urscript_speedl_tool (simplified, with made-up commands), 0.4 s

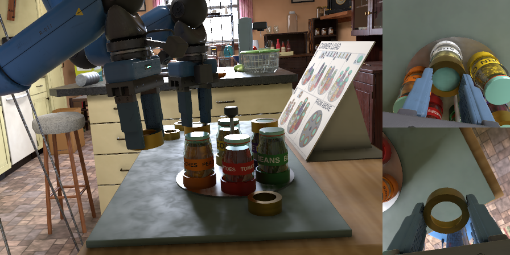R -83 141 634, 8 100 -1, -40 2 -92, 55. L 0 159 847, 0 100 0, 82 0 58, 38. Base. Camera 290, -1 20 98, 100 7 0

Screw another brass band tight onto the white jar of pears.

right: speedl(in_tool([0.000, 0.000, 0.000, 0.00, 0.00, 0.00]), a=5)
right: rq_move(133)
left: speedl(in_tool([0.001, -0.002, 0.017, 0.00, 0.00, 2.12]), a=5)
left: rq_move(152)
set_base([0.000, 0.000, 0.000])
